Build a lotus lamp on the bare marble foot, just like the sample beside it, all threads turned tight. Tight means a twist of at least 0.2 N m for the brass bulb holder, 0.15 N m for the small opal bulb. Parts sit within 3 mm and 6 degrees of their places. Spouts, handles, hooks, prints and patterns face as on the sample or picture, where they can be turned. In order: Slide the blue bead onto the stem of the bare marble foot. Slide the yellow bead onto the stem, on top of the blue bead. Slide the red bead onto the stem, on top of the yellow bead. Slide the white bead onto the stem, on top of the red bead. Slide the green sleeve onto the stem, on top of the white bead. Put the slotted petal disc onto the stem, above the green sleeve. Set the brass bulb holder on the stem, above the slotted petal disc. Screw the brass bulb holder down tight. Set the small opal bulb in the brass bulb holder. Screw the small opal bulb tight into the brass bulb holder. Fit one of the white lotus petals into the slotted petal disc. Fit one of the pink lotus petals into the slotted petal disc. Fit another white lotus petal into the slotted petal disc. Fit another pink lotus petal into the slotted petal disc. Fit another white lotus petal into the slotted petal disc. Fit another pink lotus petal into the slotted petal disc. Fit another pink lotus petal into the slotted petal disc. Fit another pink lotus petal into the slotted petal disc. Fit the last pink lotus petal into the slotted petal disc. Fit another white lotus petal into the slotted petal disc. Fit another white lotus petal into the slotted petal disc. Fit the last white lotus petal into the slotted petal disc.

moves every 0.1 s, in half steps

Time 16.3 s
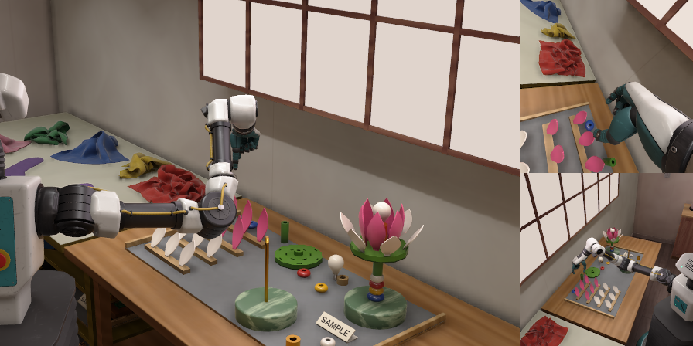C519 R485668764490599510511491599039t515510624i515584625m506543574r490540566l478539559e471673676

R541580545499496516500
R543586545499496516500
R542590541501496516500
R538592539502496514500
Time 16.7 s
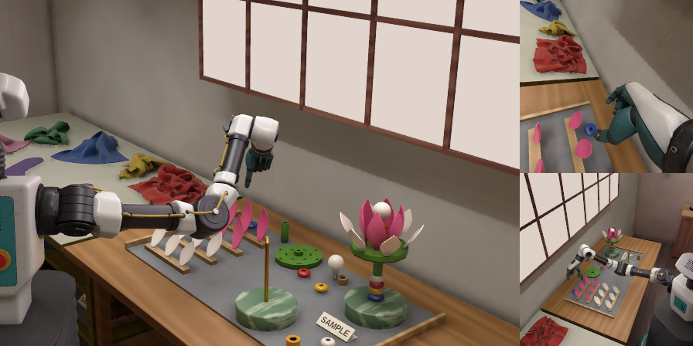C519 R494685773477597509509493599039t515510624i515584625m506543574r490540566l478539559e466678684

R532596529502498514500
R523600520499498516500
R508602503495498517500
R493592493493498517500
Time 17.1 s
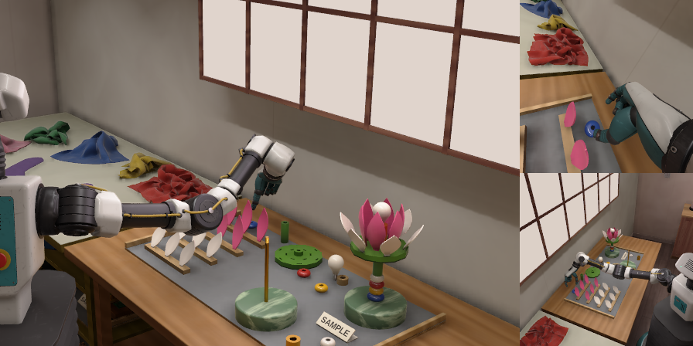C519 R497705777466594507508496600039t515510624i515584625m506543574r490540566l478539559e461679691

R486572486492498515500
R486546486494500511500
R489522490
R493506493498500502500
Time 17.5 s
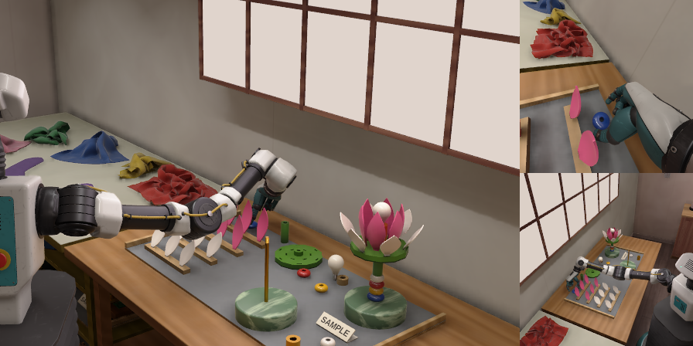C519 R495714775460591503508500600039t515510624i515584625m506543574r490540566l478539559e460681691

hold
hold
hold
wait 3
R495496493
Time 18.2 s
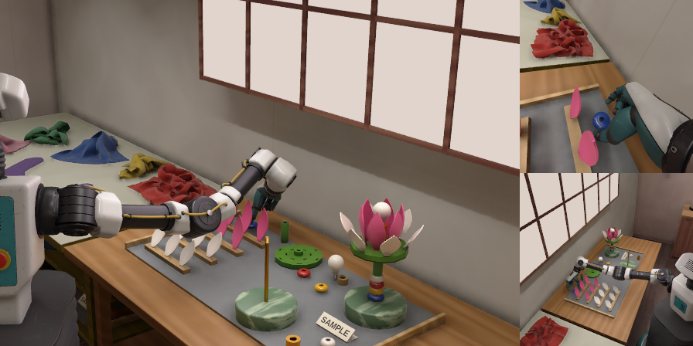C519 R495714775459591503508500600039t515510624i515584625m506543574r490540566l478539559e460681692

hold
hold
hold
R495508495t500506500i500495500
R495520495
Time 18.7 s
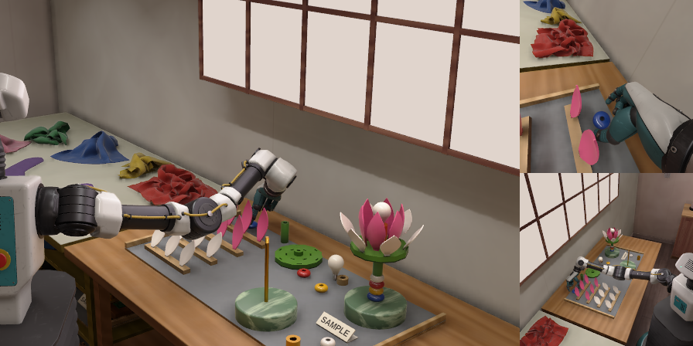C519 R495715775459591503508500600038t515511624i515583625m506543574r490540566l478539559e460682691

R497526493t500506500i500495500
R497520493502502500500t500504500i500495500
R495510493t500503500i500495500
Rt500503500i500495500
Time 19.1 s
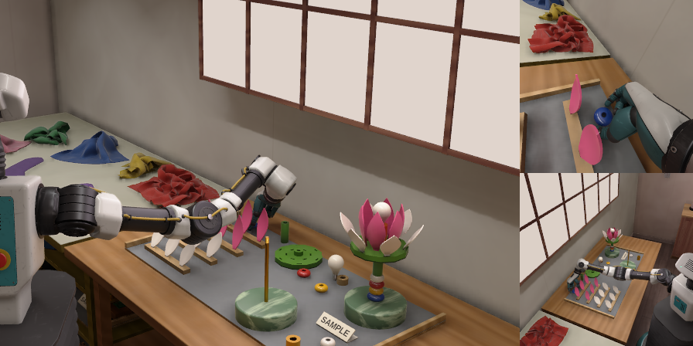C519 R495720774459591504508500600028t515517624i515576625m506543574r490540566l478539559e461684689

Rt501504500i500495500
Rt501504500i500495500
Rt501501500i500498500
Rt500504499i500496499m500500499r500500499
